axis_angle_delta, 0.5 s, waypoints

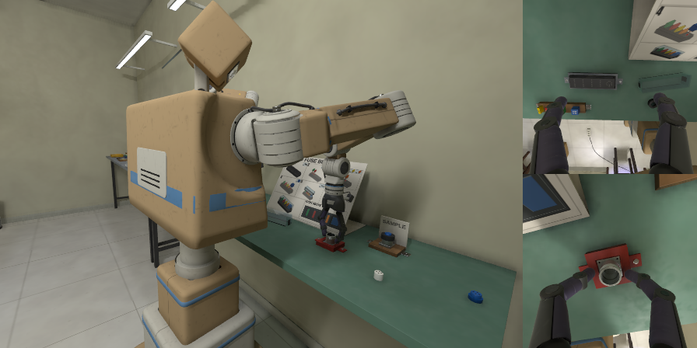R 383 -211 836, 0 0 -100, -33 -94 0, 44, tips 0 -30 146, 0 30 147. L 454 280 1027, 0 0 -100, 0 -100 0, 126, tips 0 75 146, 0 -74 147. Base. Camera -309 -581 1168, 69 71 -17, 72 -69 2

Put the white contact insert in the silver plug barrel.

right position: -0.7 -1.7 3.4; rotation: 0.00 0.00 -1.00 19.1; gripper: 3.0; thumb: 0.0 0.8 -0.1; index: 0.0 -1.1 -0.1
left position: 0.0 0.0 0.0
base: 0.0 0.0 0.0
